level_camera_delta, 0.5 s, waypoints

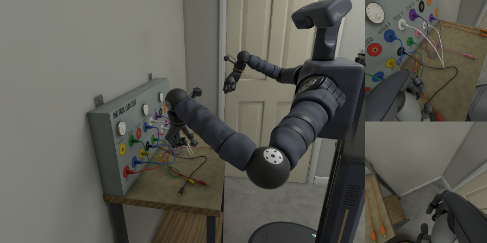R 261 319 1297, -14 85 -50, -40 42 82, 11, tips 17 28 106, 17 66 108, 6 43 74, -10 40 66, -22 39 60. L 10 373 728, 46 89 0, 61 -31 -73, 12, tips 17 -28 107, 18 -66 108, 7 -44 74, -10 -40 66, -21 -39 59. Base. Camera 1369, -2 35 94, 100 5 0

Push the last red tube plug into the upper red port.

R500500500500500500499t500500500i500500500m500500500l500500500 L512535483520576508501t500500500i500500500m500500500r500500500l500500500 B500500500
